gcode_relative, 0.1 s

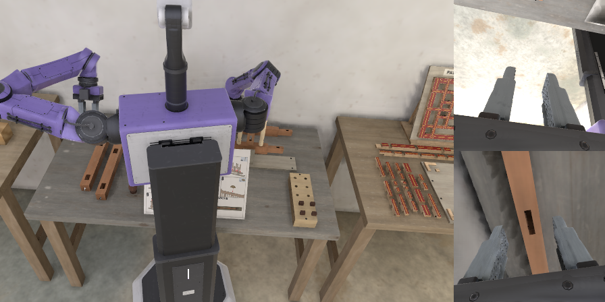R 581 -334 80, 0 0 -100, -97 25 0, 55. L 300 298 383, -46 12 -88, -26 -97 0, 34. Base. Camera -830 92 1276, 69 -20 -69, -22 -97 7

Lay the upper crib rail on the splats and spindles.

T1 G91 G1 X0.1 Y0.6 Z-9.0
